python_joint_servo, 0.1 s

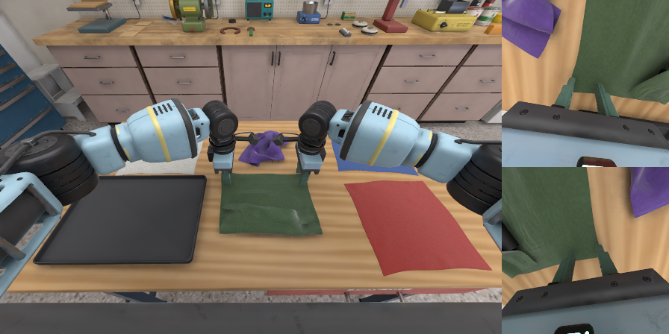R joints 99 29 -87 84 80 -86 -35, 548 -159 885, -1 -1 -100, 100 -1 -1, 40. L joints 100 17 -89 76 80 -85 -31, 552 72 884, 0 -1 -100, -100 1 0, 38. Torso joints 449. Base. Head 0 49. Camera 167 0 1361, 66 0 -75, 0 -100 0
right.servo_j([1.727, 0.512, -1.518, 1.461, 1.388, -1.507, -0.613])
right.gripper.move(0.040)
left.servo_j([1.747, 0.297, -1.548, 1.324, 1.401, -1.486, -0.548])
left.gripper.move(0.038)
torso.move(0.449)
base.move(0.000, 0.000, 0.000)
head.move(-0.001, 0.849)

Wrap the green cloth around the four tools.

right.servo_j([1.717, 0.510, -1.521, 1.456, 1.380, -1.497, -0.615])
left.servo_j([1.738, 0.295, -1.551, 1.319, 1.393, -1.478, -0.551])
